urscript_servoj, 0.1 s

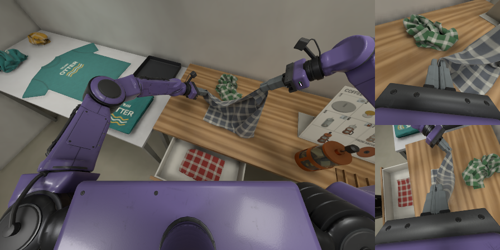R joints 122 87 71 113 97 85 -65, 472 -299 1163, 26 57 -78, 91 -42 -1, 2. L joints 93 3 44 59 46 -26 75, 642 -101 947, 30 -81 -50, -94 -35 0, 5. Torso joints 824. Base. Head 0 62. Camera 114 0 1522, 47 0 -88, 0 -100 0
servoj([2.1344, 1.5216, 1.2395, 1.9662, 1.6934, 1.4829, -1.1370]) # right
rq_move(248) # right
servoj([1.6307, 0.0596, 0.7606, 1.0328, 0.7959, -0.4524, 1.3048]) # left
rq_move(240) # left
set_torso([0.824])
set_base([0.000, 0.000, 0.0000])
set_head([0.0012, 1.0828])

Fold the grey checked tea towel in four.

servoj([2.0926, 1.5266, 1.1842, 1.9606, 1.5889, 1.4500, -1.1089]) # right
servoj([1.6487, 0.0615, 0.7433, 1.0306, 0.7932, -0.4701, 1.3310]) # left
rq_move(255) # left
set_base([0.000, 0.000, -0.0001])
